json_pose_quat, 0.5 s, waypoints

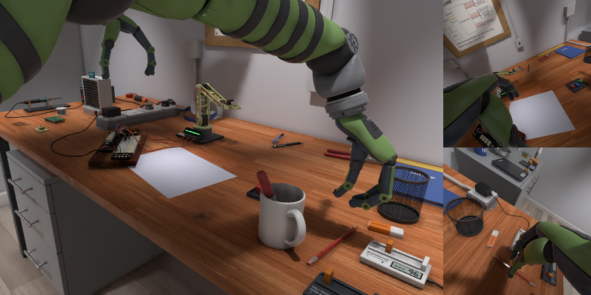R 778 -334 845, 6 23 -97, 3 -97 -23, 15, tips 15 26 147, 23 56 144, 6 57 143. L 673 178 1021, 0 -17 -98, -100 0 0, 104, tips 15 19 143, 23 -100 144, 6 -100 144. Camera 240 -502 1110, 71 62 -33, 67 -75 2
{"right": {"position": [0.778, -0.334, 0.845], "rotation": [0.114, -0.993, -0.011, -0.030], "gripper": 0.015, "thumb": [0.015, 0.026, 0.147], "index": [0.023, 0.056, 0.144], "middle": [0.006, 0.057, 0.143]}, "left": {"position": [0.673, 0.178, 1.021], "rotation": [0.061, 0.706, -0.703, 0.062], "gripper": 0.104, "thumb": [0.015, 0.019, 0.143], "index": [0.023, -0.100, 0.144], "middle": [0.006, -0.100, 0.144]}}

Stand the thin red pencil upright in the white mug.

{"right": {"position": [0.782, -0.337, 0.763], "rotation": [0.070, -0.996, 0.052, -0.006]}, "left": {"position": [0.673, 0.178, 1.022], "middle": [0.006, -0.101, 0.144]}}
